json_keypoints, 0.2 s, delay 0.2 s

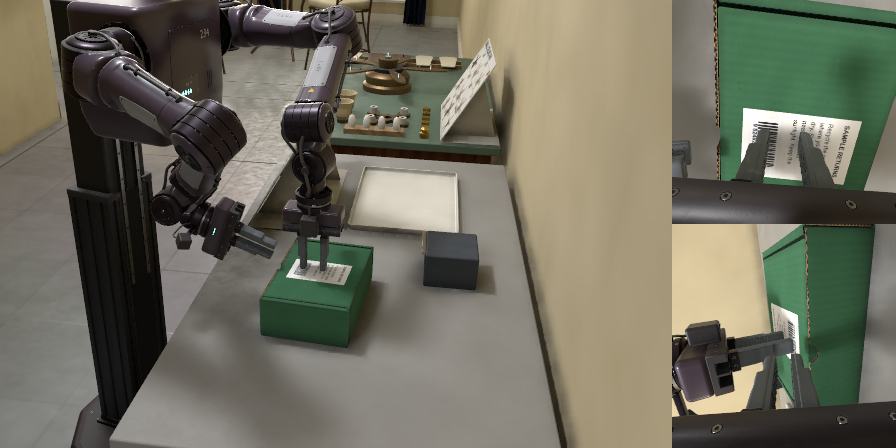R 346 -112 898, 92 18 -34, -34 -6 -94, 13. L 431 -88 873, 0 0 -100, 98 18 0, 28. Base. Camera 911 -1202 1546, -33 84 -44, 93 37 2
{"right": {"points": [234.9, -133.5, 939.2, 351.1, -110.8, 913.8, 340.0, -112.9, 882.6]}, "left": {"points": [430.5, -88.0, 993.2, 454.6, -83.5, 873.3, 407.1, -92.3, 873.1]}, "base": [0.0, 0.0, 0.000]}

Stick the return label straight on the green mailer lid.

{"right": {"points": [236.9, -133.7, 938.4, 353.1, -111.1, 912.8, 341.9, -113.1, 881.7]}, "left": {"points": [432.9, -86.8, 1006.9, 456.7, -82.3, 887.0, 409.5, -91.1, 886.9]}}
